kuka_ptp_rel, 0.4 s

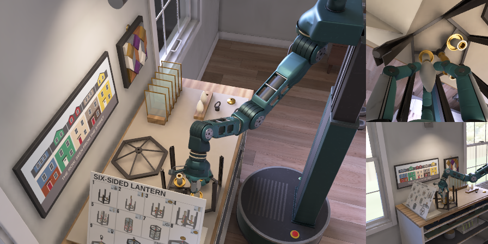R joints -55 52 63 21 -84 146, 390 506 972, 2 -5 -100, 5 -100 5, 30, tips 0 -23 152, 21 12 152, -20 11 152. Torso joints 672. Base. Camera 174 1265 2116, 23 -66 -71, -96 -30 -3

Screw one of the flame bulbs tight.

PTP_REL {A1 -0.35, A2 -0.47, A3 0.96, A4 -1.76, A5 0.76, A6 2.93}
GRIP(28.6)
SET_thumb({thumb_x 0.0, thumb_y -8.1, thumb_z 2.4})
SET_index({index_x 8.2, index_y 5.0, index_z 3.6})
SET_middle({middle_x -9.8, middle_y 5.6, middle_z 4.2})
